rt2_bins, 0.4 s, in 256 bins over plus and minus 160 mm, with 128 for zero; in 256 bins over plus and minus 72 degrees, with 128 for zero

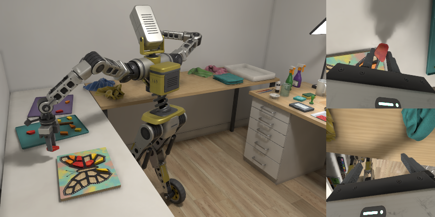R 321 -338 257, 0 0 -100, 0 -100 0, 110. L 12 705 73, 1 0 -100, 68 -74 0, 33. Base. Camera -1119 1179 750, 62 -68 -39, -74 -67 1

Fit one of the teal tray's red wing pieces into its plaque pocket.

0 128 128 128 128 128 128 0 40 125 127 127 129 183 189 128 128 128
